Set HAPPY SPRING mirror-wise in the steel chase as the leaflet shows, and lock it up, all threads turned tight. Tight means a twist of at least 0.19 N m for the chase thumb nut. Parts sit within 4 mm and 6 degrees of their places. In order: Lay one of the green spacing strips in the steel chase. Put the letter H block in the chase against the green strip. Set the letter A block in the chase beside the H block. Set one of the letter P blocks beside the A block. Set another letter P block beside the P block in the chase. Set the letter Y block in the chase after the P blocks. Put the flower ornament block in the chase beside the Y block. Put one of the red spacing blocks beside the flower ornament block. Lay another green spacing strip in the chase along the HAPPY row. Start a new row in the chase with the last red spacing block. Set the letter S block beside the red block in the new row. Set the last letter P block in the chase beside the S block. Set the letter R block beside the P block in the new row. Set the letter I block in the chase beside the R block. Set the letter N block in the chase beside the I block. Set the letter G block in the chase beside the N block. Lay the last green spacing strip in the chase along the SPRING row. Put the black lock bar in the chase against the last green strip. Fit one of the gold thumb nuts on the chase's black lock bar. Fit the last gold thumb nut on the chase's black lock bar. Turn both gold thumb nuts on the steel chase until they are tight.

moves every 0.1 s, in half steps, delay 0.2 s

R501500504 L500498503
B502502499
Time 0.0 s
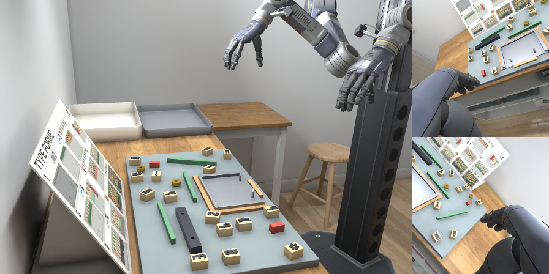C521 R534547560500600500415500447096t515488623i521606624m504606625r487607622l472604602e614542563 L598557484500600500585500553096t515512623i521394624m504394625r487393622l472396602e680555486

B507508495
R500498500 L501500501 B514516490
B521524485
B528531481
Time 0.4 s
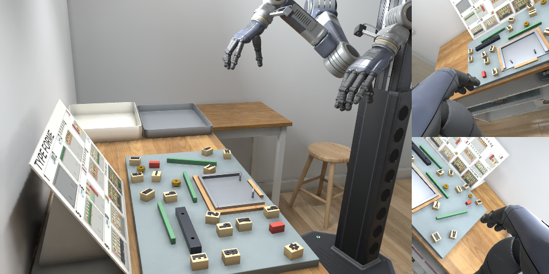C521 R534547559500600500415500448096t515488623i521606624m504606625r487607622l472604602e613542561 L597557482500600500585500552096t515512623i521394624m504394625r487393622l472396602e679555484

B534537477
B538542474
B541545471
B543547469
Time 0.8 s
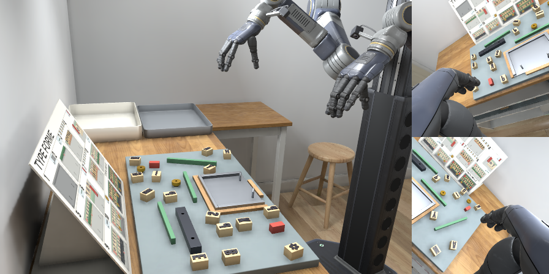C521 R528547547500600500411500453096t515488623i521606624m504606625r487607622l472604602e608542546 L586557466500600500589500547096t515512623i521394624m504394625r487393622l472396602e670555466

B545549469
B545549469
B544547470
B541544472
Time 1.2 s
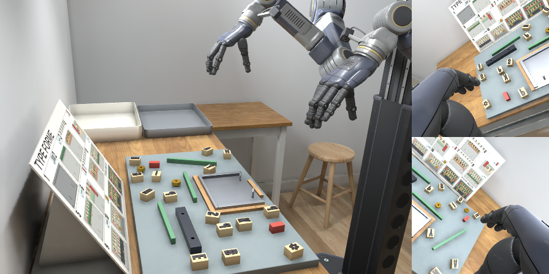C521 R520547532500600500408500461096t515488623i521606624m504606625r487607622l472604602e599542523 L571557448500600500592500539096t515512623i521394624m504394625r487393622l472396602e653555437

B537541474
B532536477
B526530481
B520523486
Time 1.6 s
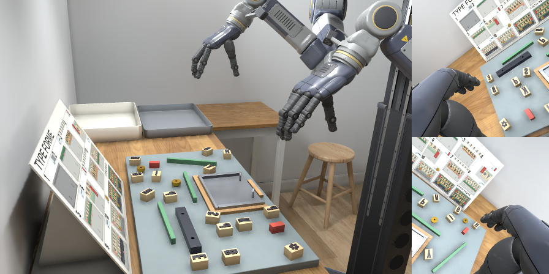C521 R508547516500600501405500470096t515488623i521606624m504606625r487607622l472604602e587542502 L551558427500600500595500530096t515512623i521394624m504394625r487393622l472396602e633555412

B514515490
B507507495
hold
hold
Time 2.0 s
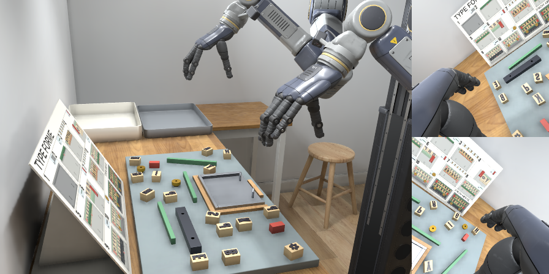C521 R503547510500600501404500474096t515488623i521606624m504606625r487607622l472604602e581542491 L543558419500600500596500526096t515512623i521394624m504394625r487393622l472396602e622555399

hold
hold
hold
hold
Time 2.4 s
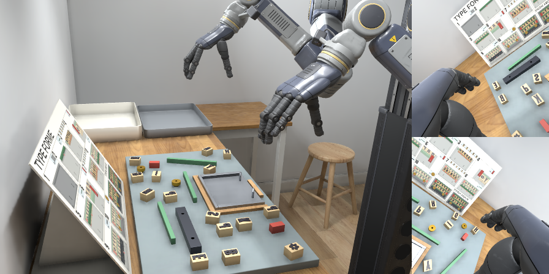C521 R504547512500600500403500474096t515488623i521606624m504606625r487607622l472604602e580542491 L543557421500600500597500526096t515512623i521394624m504394625r487393622l472396602e622555399

hold
hold
hold
hold
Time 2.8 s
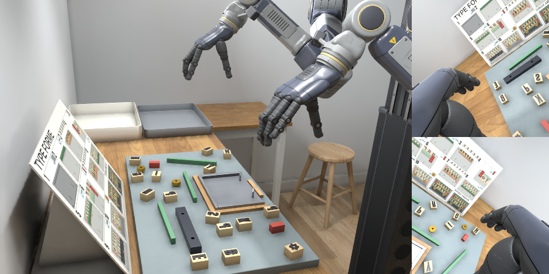C521 R503547511500600500404500474096t515488623i521606624m504606625r487607622l472604602e581542491 L543557420500600500596500526096t515512623i521394624m504394625r487393622l472396602e622555399

Rm500497500
Ri498500500m500480498r500487501l500497502
Ri496500500m501453483r500460494l502476507
Ri495500500m502444459r502439468l506444494
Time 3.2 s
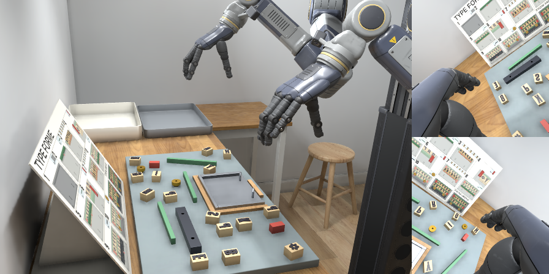C521 R504547511500600500404500474096t515488623i521606624m504606625r487607622l472604602e581542491 L543557420500600500596500526096t515512623i521394624m504394625r487393622l472396602e622555399

Rm502460454r503449451l507439465
Ri498500500m501484467r502476453l504462454
Rr501495474l501490464
Rm500500496l500501488
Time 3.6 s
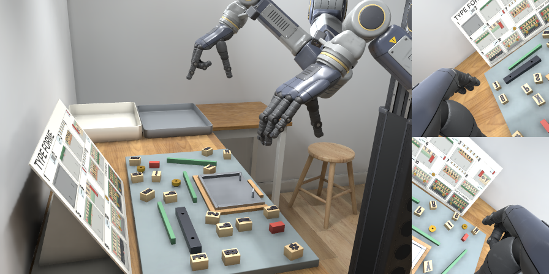C521 R504547511500600500404500474071t515488623i516604624m506544582r490541583l478540585e581542491 L543557420500600500596500526096t515512623i521394624m504394625r487393622l472396602e622555399

Rl501500497
Rr500500499l501500498 Lm500503500
Li498500500m500520498r500513502l500503502
Li496500500m500547483r501546492l502524507
Rl500501499 Li495500500m502556459r502561468l506556494
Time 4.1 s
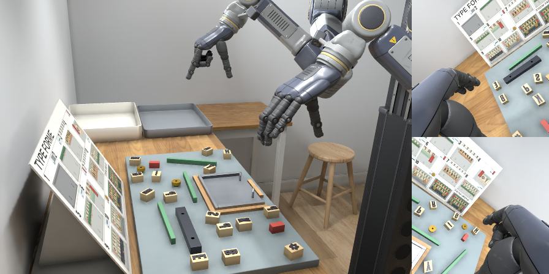C521 R503547511500600500404500474072t515488623i516605624m506544575r490540567l479538562e581542491 L543557420500600500596500526096t515512623i521394624m504394625r487393622l472396602e622555399

Lm502539454r502550450l507561465
Li498500500m502516467r501520456l504538454
Lr501504475l501510464
Ll500499488
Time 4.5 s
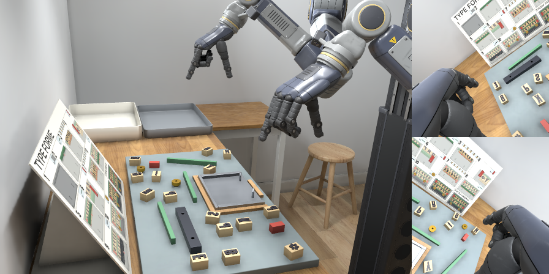C521 R503547511500600500404500474072t515488623i516605624m506544574r490540566l479539560e581542491 L543557420500600500596500526073t515512623i516395624m506454588r489456592l477452596e622555399

Lm500500499l501500498
R500498503 Lr500500498l501500498
R497492506497502503500 Lr500500499l501500498
R493484507497504506500e488504505
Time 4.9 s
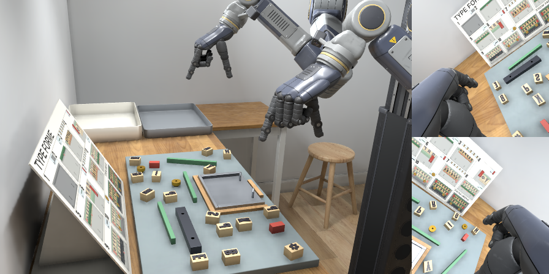C521 R503547511500600500404500474072t515488623i516605624m506544574r490540566l479539560e581542491 L543557420500600500596500526072t515512623i516395624m506457575r490460567l478462562e622555399

R485474508495506510500e480508510 Ll500499499
R480464510492508512500e474510513
R477456516489512515500e468510515
R475448517488512519500e464512519
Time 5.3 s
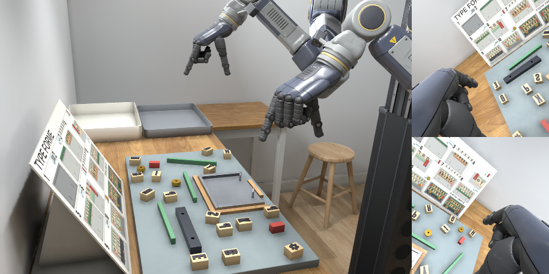C521 R501544511496600498403496476072t515488623i516605624m506544574r490540566l479539560e578542492 L543557420500600500596500526072t515512623i516394624m506457575r490460566l479461560e622555399

R474440516488512522500e458514525
R475434517486512523500e453512529
R476430519486512526500e451516536
R479428516484512528500e450518543
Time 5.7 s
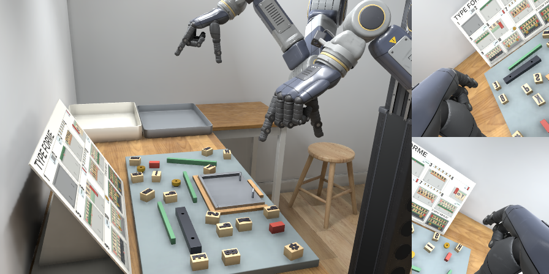C521 R495532514482598491403481486072t515488623i516605624m506544574r490540566l479539560e570545496 L543557420500600500596500526072t515512623i516394624m506457575r490460566l479461560e622555399

R485428511486508526500e448518550
R491430508486506526500e449518557
R497436506487504525500e449518562
R501444501490500522500e448516568
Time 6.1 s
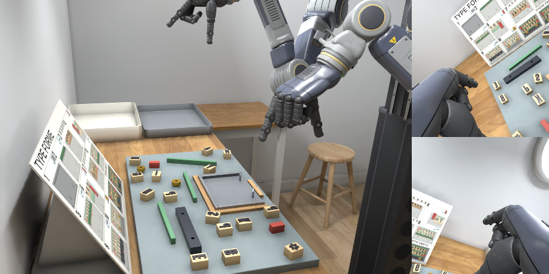C521 R489517516462591483408461497072t515488623i516605624m506544574r490540566l479539560e559548505 L543557420500600500596500526072t515512623i516394624m506457575r490460566l479461560e622555399

R504452499492498518500e450512572
R507460499495496515500e452506578
R508472500499496511500e455504584
R508486500503494506500e459502589
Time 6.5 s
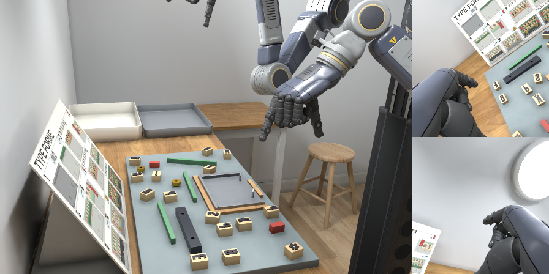C521 R488504516448582477415447501072t515488623i516605624m506544574r490540566l479539560e547551520 L543557420500600500596500526072t515512623i516394624m506457575r490460566l479461560e622555399

R508502500506494503500e467500592
R510518502507496499500e477500594
R510532505509498492500e484500593
R511544509511498488500e491496592
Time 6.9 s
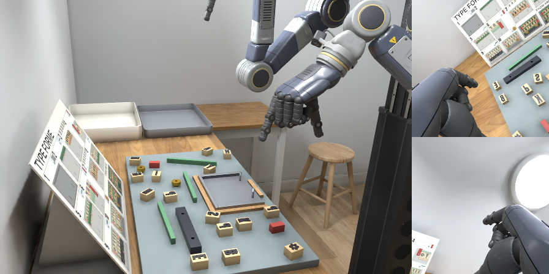C521 R489500515444579477419442497072t515488623i516605624m506544574r490540566l479539560e538551539 L543557420500600500596500526072t515512623i516394624m506457575r490460566l479461560e622555399

R512556513509498483500e498498591
R513564518509502481500e505498587
R514568525510504478500e511494581
R517572528510504475500e517494576
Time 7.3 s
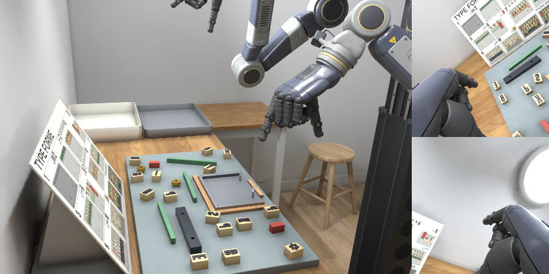C521 R492510517451585483414449492072t515488623i516605624m506544574r490540566l479539560e536551559 L543557420500600500596500526072t515512623i516394624m506457575r490460566l479461560e622555399

R520572531510506475500e519496569
R521570532508508476500e521496562
R524564532505508476500e521496556
R524558532505508476500e522494548
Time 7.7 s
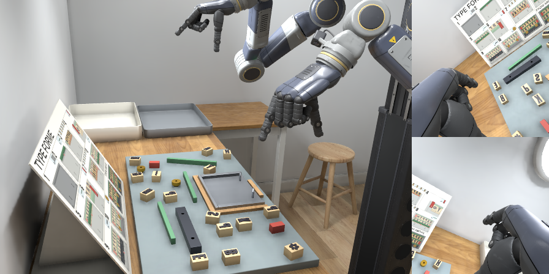C521 R496527522466594492406465493072t515488623i516606624m506544574r490540566l479539560e540550576 L543557420500600500596500526072t515512623i516394624m506457575r490460566l479461560e622555399

R524552530505508479500e521494541
R523544525504506483500e520496534
R519534521504506486500e514496528
R515526516503504489500e510496518
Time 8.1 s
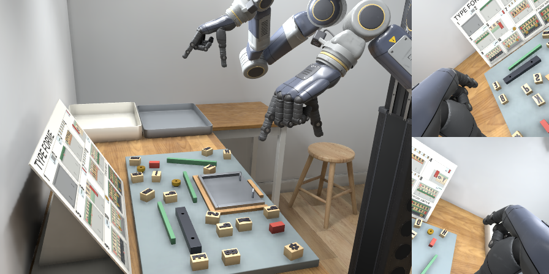C521 R501540529482598497402482498072t515488623i516606624m506544574r490540566l479539560e545549587 L543557420500600500596500526072t515512623i516394624m506457575r490460566l479461560e622555399

R511518512503504492500e506498513
R508508506e503498506
R506502503
hold
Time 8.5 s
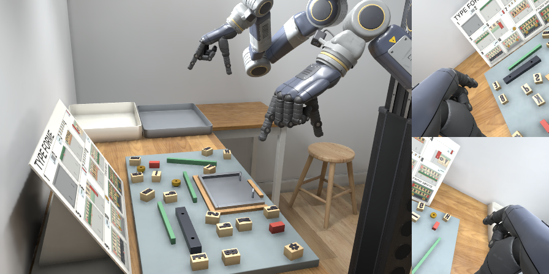C521 R504547533491600500400491501072t515488623i516606624m506544574r490540566l479539560e548549591 L543557420500600500596500526072t515512623i516394624m506457575r490460566l479461560e622555399

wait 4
R503498500
hold
hold
hold
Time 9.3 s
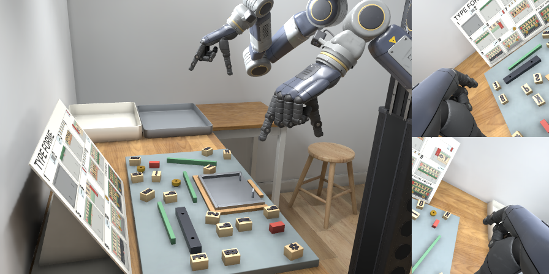C521 R505547533491600501400491501072t515488623i516606624m506544574r490540566l479539560e548548592 L543557420500600500596500526072t515512623i516394624m506457575r490460566l479461560e622555399

R501504501e500504500 L503504500e499506499
R501516501e500516500 L503516500e499516499
R503530500e500532500 L501530501e499532499
R503542500e503542500 L501542501e500542503
R501550501e508548500 L501550501e505548506
R501548501e507546502 L503548500e505546506
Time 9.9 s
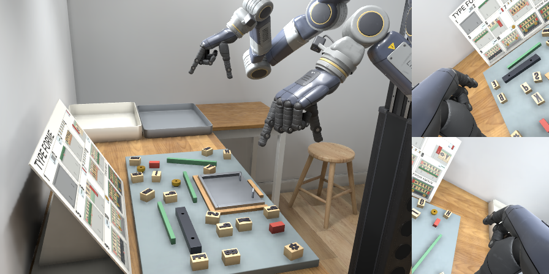C521 R505550533491600501400491501072t515488623i516606624m506544574r490540566l479539560e548552592 L543560420500600500597500526072t515512623i516394624m506457575r490460566l479461560e622559399

R504540502e501542501 L503542500e501542501
R504536502e497540500 L503536500e497538497
R501538501e499540499 L501538501e497540497
R500540500e499540499 L501540501e497540500
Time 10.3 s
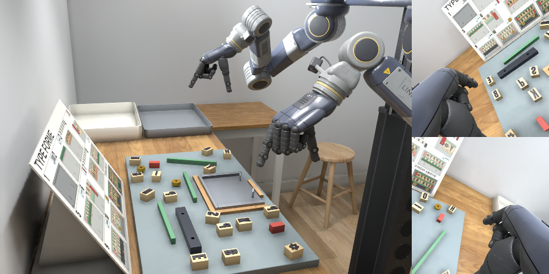C521 R505562533491600500400491501072t515488623i516606624m506544574r490540566l479539560e549562592 L543572420500600500596500526072t515512623i516394624m506457575r490460566l479461560e623569400

R501540501e500540500 L501540501e499540499
R503538500e500540500 L503538500e499540499
R503532500e494536500 L503532500e496536496
R503520500e487524498 L503520500e491526490
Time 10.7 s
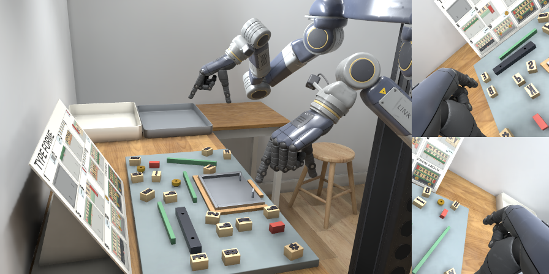C521 R505570533491600501400491501072t515488623i516606624m506544574r490540566l479539560e549571592 L543581420500600500596500526072t515512623i516394624m506457575r490460566l479461560e623578400

hold
hold
hold
hold
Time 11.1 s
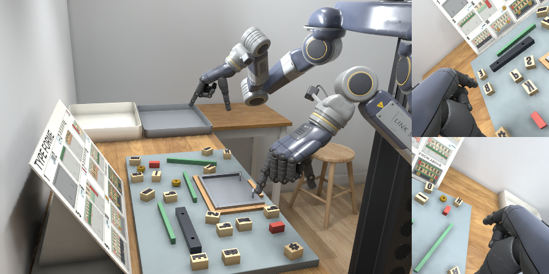C521 R505575533491600501400491501072t515488623i516606624m506544574r490540566l479539560e547577592 L543585420500600500596500526072t515512623i516394624m506457575r490460566l479461560e622583398

hold
R490500498t500506502i500494502 L491500511t500494502i500506502
R475500496t500512501i500489501 L482500525t500488501i500511501
R452500492i500488501 L465500545500500503500i500512501
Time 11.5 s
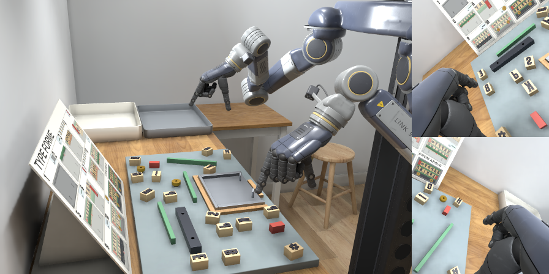C521 R505575533491600501400491501072t515488623i516606624m506544574r490540566l479539560e547576592 L543585420500600500596500526072t515512623i516394624m506457575r490460566l479461560e622583398

R431502487499500501500t500511500i500489500 L448500565498502507500t500489500i500511500
R415514483t500511500i500488500e481488488 L436498582t500489500i500512500
R403528479498500504500t500512500i500488500e482490486 L429500588498500504500t500487500i500512500
R398548479500500506500t500512500i500489500e485498481 L427500593498500507500t500488500i500511500
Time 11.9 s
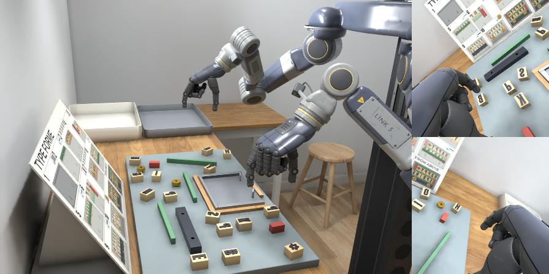C521 R495575531491600500400491501052t515500624i516592625m506544574r490540566l479539560e544575590 L535585429498600500597502526052t515500624i516408625m506457575r490460566l479461560e611582398

R396566478t500511500i500490500e489506475 L429504594500502508500t500489500i500512500
R396584478500502506500t500508500i500495500e492512470 L429518591500502508500t500490500i500512500
R399594478t500502500i500496500e490512466 L429536591498502507500t500491500i500512500
R410588481500500506500t500502500e488506465 L429558591498502507500t500491500i500505500
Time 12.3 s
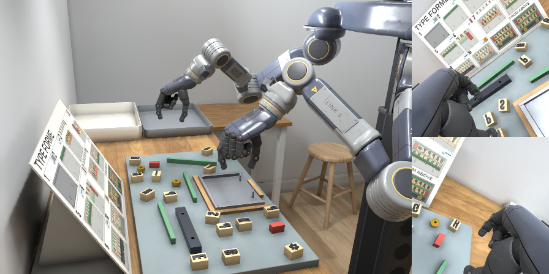C521 R472586526490600500401490501031t515515625i516578626m506544574r490540566l479539560e541574586 L519586449494600499597506525031t515485625i516423626m506457575r490460566l479461560e589577403

R424572485i500495499e483498467 L429574588500502508500t500492500i500505500
R448548487t500509498i500490498m500500497r500501498l500500498 L435576583500502508500t500493499i500509498m500500499r500500499l500500499
R469526493498500504500t500501500i499500500m501500500r500501500l501500500 L444568572t500498500i500503500m500499500r500500499
R486510496m500500501 L462548550500502506500t500493498i500507498m500500499e475500538
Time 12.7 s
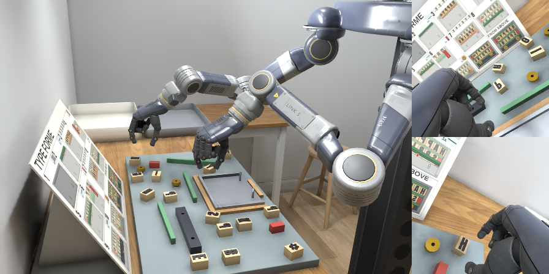C521 R452604522488599500401488502025t515519625i516573625m506544574r490540566l479539560e537574578 L502598469490599497597510524015t515474625i516433626m506457575r490460566l479461560e575577415

Rr500500501l500500501 L479528530t501484496i502513496m500500497r500500497l501500498
Ri500502500 L491512511t499500500i499498500m500500501r500500501l501500501
Lt500505502i499493502m500500501
hold
